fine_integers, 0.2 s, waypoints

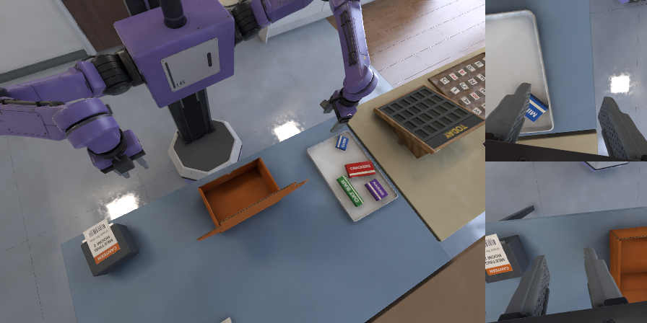R 394 -301 287, 0 -3 -100, 0 100 -3, 40. L 500 378 114, 0 -1 -100, -93 38 0, 77. Base. Camera 703 -188 835, -30 23 -93, 53 85 4
39374,-30087,28739,-12,-31382,482,4023,49984,37794,11440,17460,-26028,150,7719,0,0,0

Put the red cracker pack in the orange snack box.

39364,-30056,28740,-12,-31383,473,4023,49984,37812,11424,17459,-26030,151,7719,542,0,0
